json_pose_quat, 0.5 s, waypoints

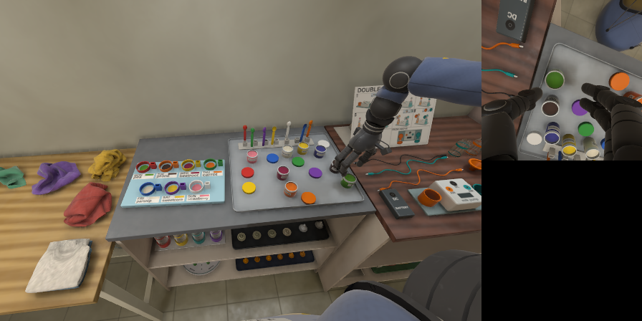R 546 -584 116, 0 1 -100, -14 99 1, 70, tips 0 -47 177, 15 45 178, -15 45 178. Base. Head -15 46. Camera 132 -31 719, 67 -18 -72, -26 -97 -1
{"arm": {"position": [0.546, -0.584, 0.116], "rotation": [0.000, 0.069, -0.998, -0.004], "gripper": 0.070, "thumb": [0.000, -0.047, 0.177], "index": [0.015, 0.045, 0.178], "middle": [-0.015, 0.045, 0.178]}, "base": [0.000, 0.000, 0.000], "head": [-0.265, 0.803]}

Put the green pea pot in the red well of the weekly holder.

{"arm": {"position": [0.545, -0.611, 0.086], "rotation": [-0.001, 0.068, -0.998, 0.002], "index": [0.015, 0.046, 0.178], "middle": [-0.015, 0.046, 0.178]}, "base": [0.000, 0.001, 0.000]}
